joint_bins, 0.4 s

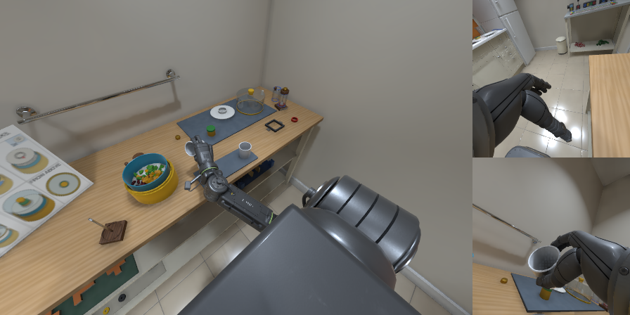R joints -2 13 -18 116 -67 -41 84, 548 -205 153, 88 -11 -46, 41 -34 85, 50, tips 12 7 105, 20 70 105, 6 69 105, -9 36 47, -18 35 43. L joints -40 142 11 139 -99 76 34, 340 361 151, 36 20 -91, 59 -81 5, 81, tips 13 10 103, 18 -89 104, 3 -90 105, -11 -90 102, -24 -88 86. Torso joints 741. Base. Head -40 49. Camera 113 -50 589, 50 -43 -75, -64 -77 0

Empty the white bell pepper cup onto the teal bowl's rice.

118 127 144 141 163 101 161 113 128 128 128 128 128 128 128 128 128 128 128 128 128 128 128 128 128 128 128 128 128 128 255 128 128 128 128 128 128 128 128 128 128 128 128 128 128 128 128 128 128 128 128 128
